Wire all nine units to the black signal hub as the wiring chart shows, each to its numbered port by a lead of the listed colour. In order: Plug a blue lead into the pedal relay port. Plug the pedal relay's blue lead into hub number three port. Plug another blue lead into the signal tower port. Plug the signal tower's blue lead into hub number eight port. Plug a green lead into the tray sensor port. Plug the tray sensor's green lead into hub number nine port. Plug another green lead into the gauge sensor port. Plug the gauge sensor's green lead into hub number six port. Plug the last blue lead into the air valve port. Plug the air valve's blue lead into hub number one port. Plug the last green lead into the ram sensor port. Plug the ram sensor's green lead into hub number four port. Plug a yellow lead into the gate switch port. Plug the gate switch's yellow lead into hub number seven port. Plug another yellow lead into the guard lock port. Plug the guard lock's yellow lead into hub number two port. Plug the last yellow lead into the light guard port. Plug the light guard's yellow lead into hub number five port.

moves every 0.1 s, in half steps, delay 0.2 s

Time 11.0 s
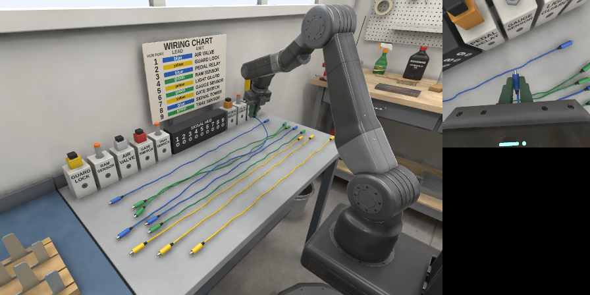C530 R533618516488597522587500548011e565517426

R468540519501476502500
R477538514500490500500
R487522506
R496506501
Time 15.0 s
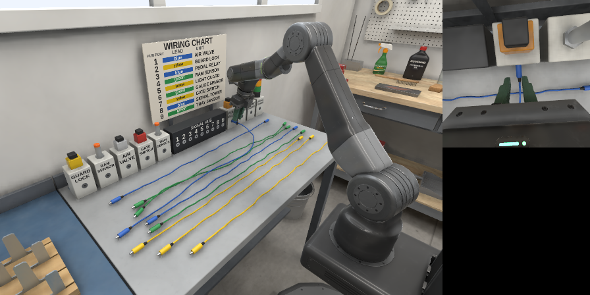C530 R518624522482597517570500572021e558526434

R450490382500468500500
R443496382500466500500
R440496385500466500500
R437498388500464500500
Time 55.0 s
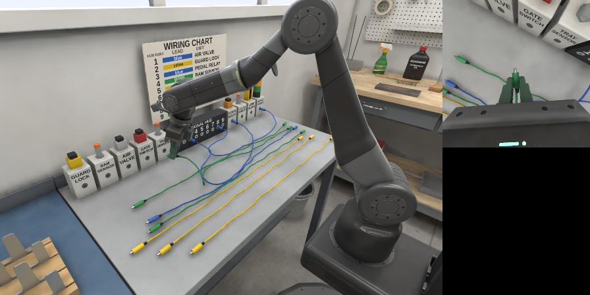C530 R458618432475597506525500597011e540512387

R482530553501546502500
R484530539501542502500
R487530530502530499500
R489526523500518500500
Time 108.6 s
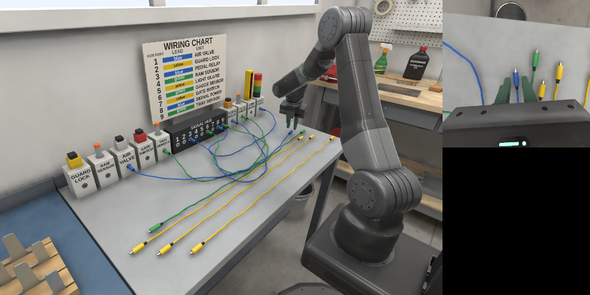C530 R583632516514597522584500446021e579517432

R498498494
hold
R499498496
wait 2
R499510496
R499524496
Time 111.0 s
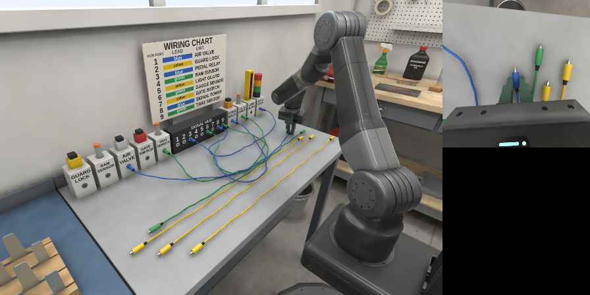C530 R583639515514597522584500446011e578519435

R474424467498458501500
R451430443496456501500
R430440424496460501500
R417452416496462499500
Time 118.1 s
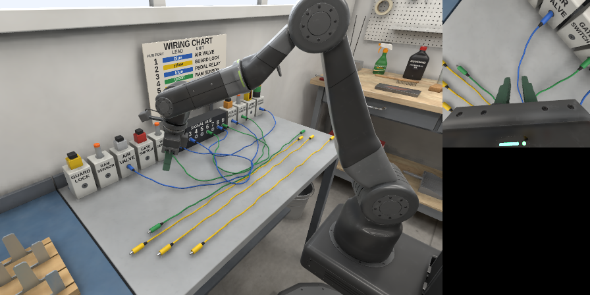C530 R456616409475597497486499599021e542509379

R497524391498448501500
R497528398498450501500
R498526414498456501500
R500518439498466501500
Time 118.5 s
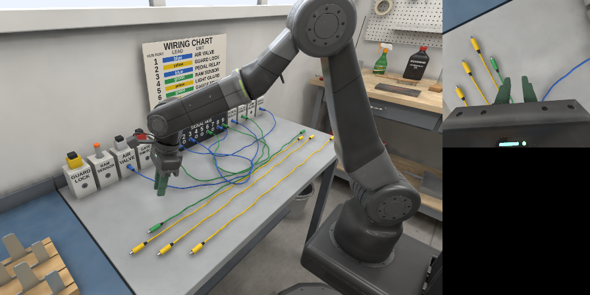C530 R455621384479597488449500586021e540510371

R501510466498478501500
R501504485498490501500
hold
hold
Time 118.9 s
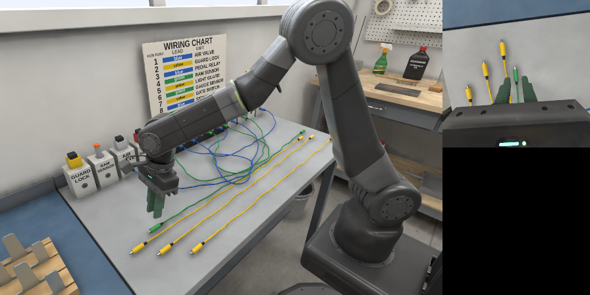C530 R454626371482597482429500570021e537512366

hold
hold
R503514501
R503530503
R503542503
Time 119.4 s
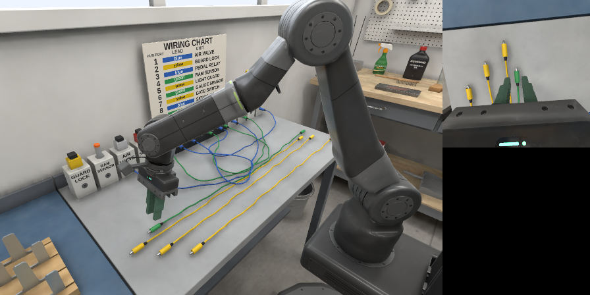C530 R454626370482597481428500570021e537512366

R503544501
R504540499
R502530499
R503518501
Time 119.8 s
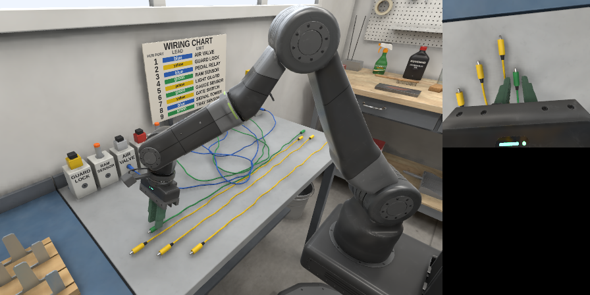C530 R454635370483597481428500570021e533515366

R503508501
hold
hold
R502500499500502500479
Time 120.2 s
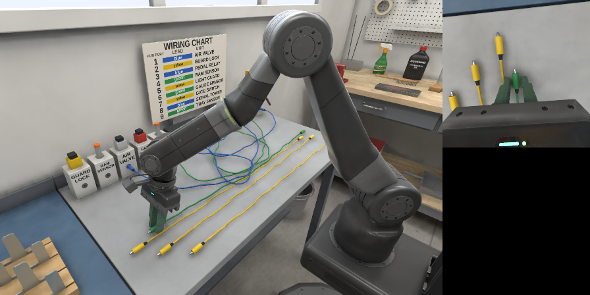C530 R454639370482597481428500570021e530517366

hold
hold
hold
hold
hold
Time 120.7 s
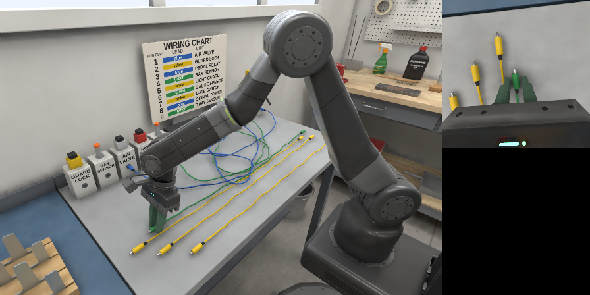C530 R454639370482597482429500570013e530517366

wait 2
R503474501500506500500
R502446499500514500500
R504426499500528500500
R504422499500542500500
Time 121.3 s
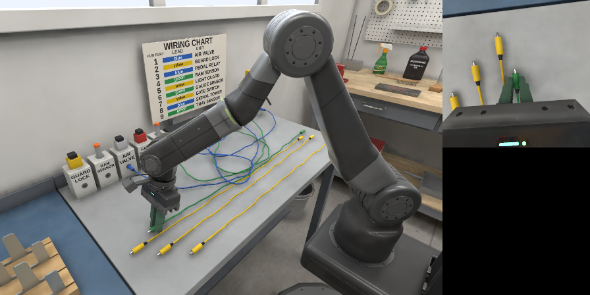C530 R454637370482597482430500571011e531516366

R497426505502548499500
R488432515502550499500
R474446528500550500500
R463460540500552500500
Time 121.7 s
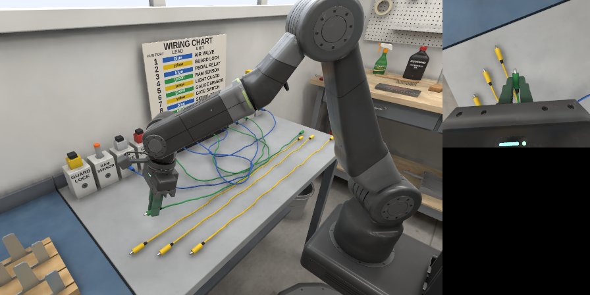C530 R454621371478597488452500588011e541510365

R452480552500552500500
R440494560500550500500
R433508569501550502500
R426514575501550504500
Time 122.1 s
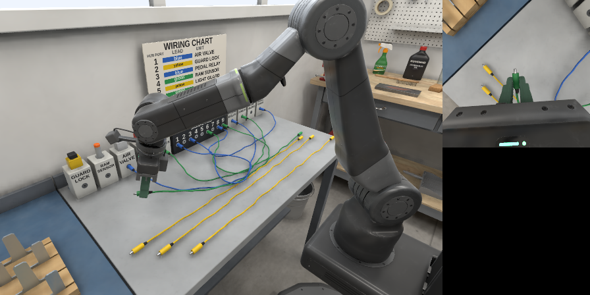C530 R446613378476597497488500599011e540510366

R426520575501550502500
R426526574501552502500
R433532569501552502500
R443534562501550502500
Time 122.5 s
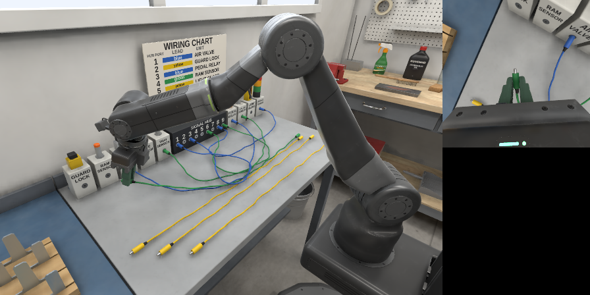C530 R430616394476597506525500597011e526520370

R455536549501548502500
R464536537501544502500
R474534528501530502500
R480532522501516502500
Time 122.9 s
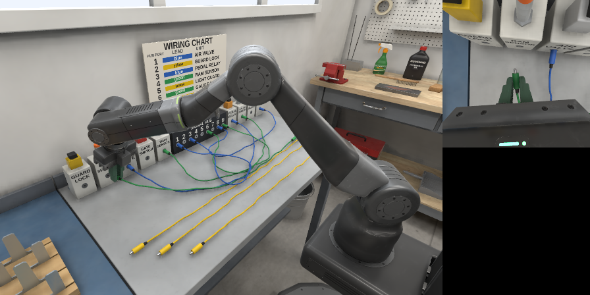C530 R417624407480597515559500581011e513535375

R489520512
hold
hold
hold
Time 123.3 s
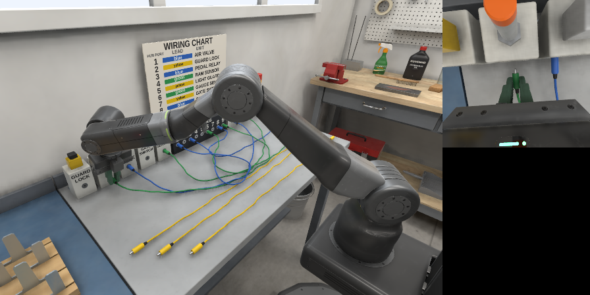C530 R412630411482597518570500571011e507543376

R497498505
R493496511
R490496514
R490496514
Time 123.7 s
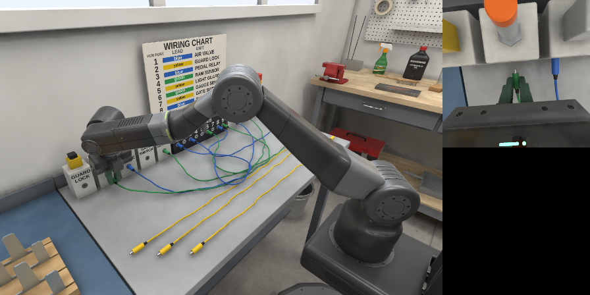C530 R412630412481597518570500572011e507543377

R491498511
R490498514
R488498515
R487498517
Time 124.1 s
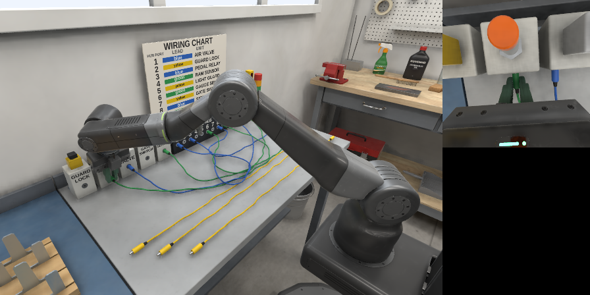C530 R410630414482597518570500572011e505547378

R488498515
R494498508
R497498505
R501498502
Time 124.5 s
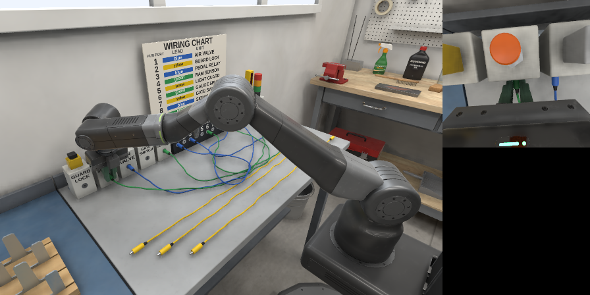C530 R408630415483597517570500572011e504550379

R503498501
hold
hold
R502498499500500500500
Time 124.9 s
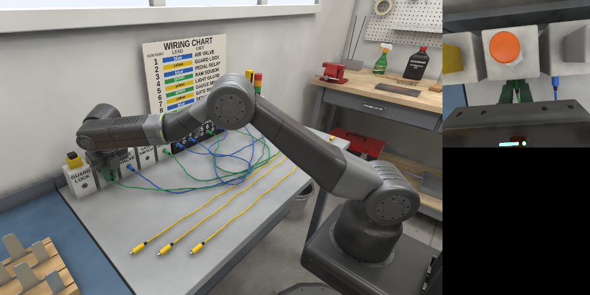C530 R408630415482597518570500572011e504548379

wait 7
R502498499500500500510
hold
hold
hold
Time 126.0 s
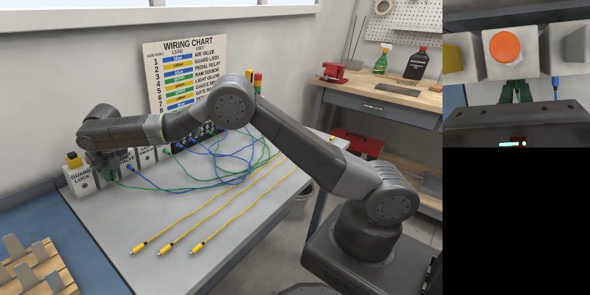C530 R408630415482597518570500572013e504548379

hold
R509478497
R518450490
R538426487501504502500
R563416493500510500500
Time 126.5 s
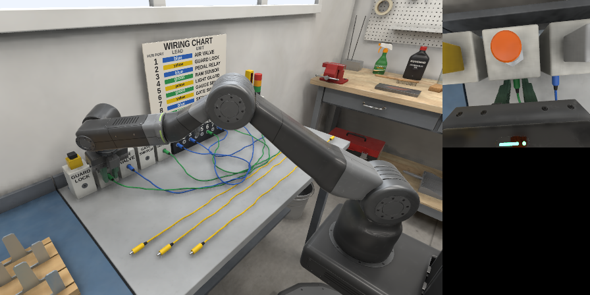C530 R409629415482597518570500572021e505547378

R590428512500518500500
R608456533500524500500
R617480547500528500500
R620492555500530500500
